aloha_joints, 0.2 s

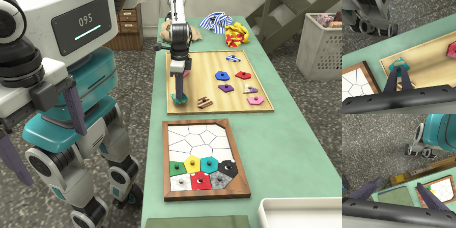R joints 114 75 -84 130 -65 108 -120, 299 -300 310, 0 0 -100, 0 100 0, 128. L joints 59 79 -84 138 67 -78 77, 275 295 57, 0 0 -100, -28 96 0, 13. Torso joints 400. Base. Camera 662 -503 687, -36 68 -64, 89 46 -2
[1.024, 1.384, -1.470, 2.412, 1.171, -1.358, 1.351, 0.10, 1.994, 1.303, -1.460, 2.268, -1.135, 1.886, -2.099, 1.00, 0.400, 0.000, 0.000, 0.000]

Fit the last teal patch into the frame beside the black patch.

[1.171, 1.261, -1.479, 2.362, 1.278, -1.453, 1.171, 0.00, 1.992, 1.303, -1.462, 2.269, -1.138, 1.883, -2.100, 1.00, 0.401, 0.000, 0.000, 0.000]
